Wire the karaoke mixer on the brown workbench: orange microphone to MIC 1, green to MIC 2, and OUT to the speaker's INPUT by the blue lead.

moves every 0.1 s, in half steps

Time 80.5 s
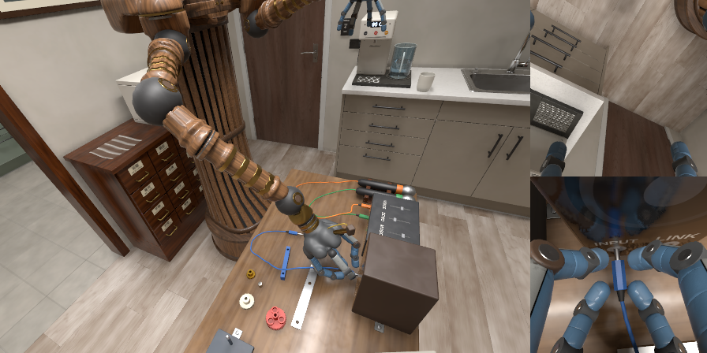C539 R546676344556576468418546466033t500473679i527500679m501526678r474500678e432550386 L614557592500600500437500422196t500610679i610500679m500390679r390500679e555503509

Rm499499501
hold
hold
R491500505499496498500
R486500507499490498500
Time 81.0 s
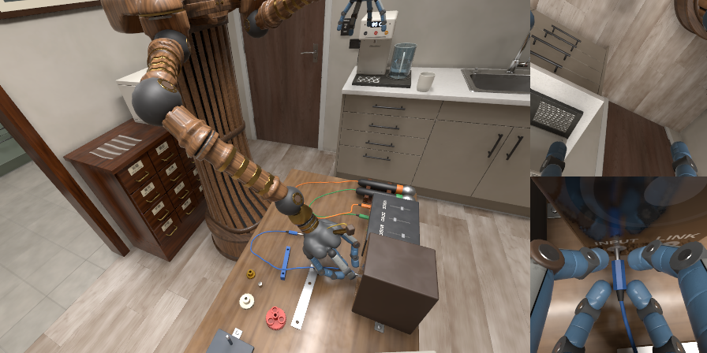C539 R546676345557576468419546465033t500473679i527500679m501525679r475500679e431550386 L614557592500600500437500422196t500610679i610500679m500390679r390500679e555503509

R482500508499488496500
R484500508499490496500
R489502506499494498500
hold
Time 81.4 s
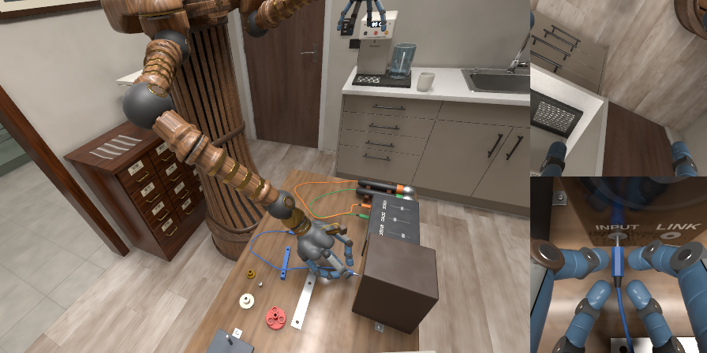C539 R543676346560575472422547459032t500473679i527500679m501525679r475500679e426552385 L614557592500600500437500422196t500610679i610500679m500390679r390500679e555503509

R499498504
hold
Rm499494500r506500500
hold
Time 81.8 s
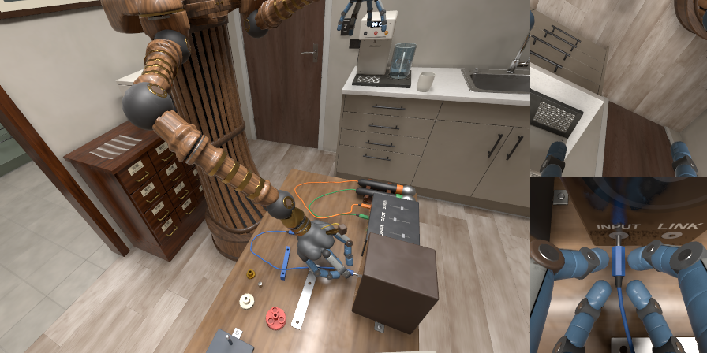C539 R543676346560575472422547459032t500473679i527500679m500524679r476500679e426552385 L614557592500600500437500422196t500610679i610500679m500390679r390500679e555503509

Rm500494500r506500500
Rm500494499r506500499
Rm500494499r506500499
Rm500494499r506500499
